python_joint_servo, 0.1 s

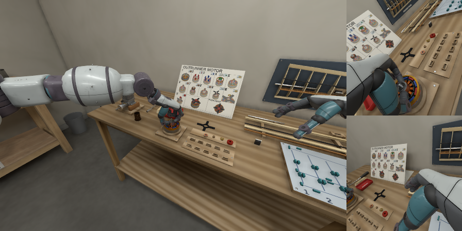R joints -25 123 59 104 129 -30 26, 773 -146 177, -18 65 -74, 97 26 -1, 119, tips 21 -14 152, 30 130 154, 6 130 155. L joints 136 72 -103 113 88 -49 9, 716 305 50, -1 -2 -100, -83 56 -1, 12, tips 24 -35 133, 26 -79 135, 9 -56 79. Torso joints 291. Base. Head 29 32. Camera 253 43 436, 74 40 -54, 48 -88 0
right.servo_j([-0.442, 2.142, 1.021, 1.817, 2.247, -0.529, 0.447])
right.gripper.move(0.119)
right.move_thumb(0.021, -0.014, 0.152)
right.move_index(0.030, 0.130, 0.154)
right.move_middle(0.006, 0.130, 0.155)
left.servo_j([2.377, 1.252, -1.792, 1.977, 1.529, -0.858, 0.165])
left.gripper.move(0.012)
left.move_thumb(0.024, -0.035, 0.133)
left.move_index(0.026, -0.079, 0.135)
left.move_middle(0.009, -0.056, 0.079)
torso.move(0.291)
base.move(0.000, 0.000, 0.000)
head.move(0.498, 0.567)

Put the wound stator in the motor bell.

right.servo_j([-0.440, 2.141, 1.021, 1.818, 2.246, -0.529, 0.447])
left.servo_j([2.373, 1.252, -1.789, 1.975, 1.539, -0.857, 0.146])
left.gripper.move(0.000)
left.move_thumb(0.025, -0.047, 0.128)
left.move_index(0.028, -0.066, 0.129)
left.move_middle(0.009, -0.056, 0.078)
head.move(0.496, 0.567)
